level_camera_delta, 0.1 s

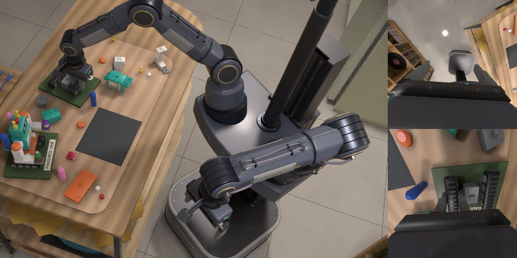R -256 1334 1029, 0 100 0, -91 0 42, 25. L 163 1046 420, 0 100 0, -61 0 79, 110. Base. Camera 2237, 11 83 54, 99 -13 0

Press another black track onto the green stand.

R500506500500500500475 L500500500500500500500 B500500500
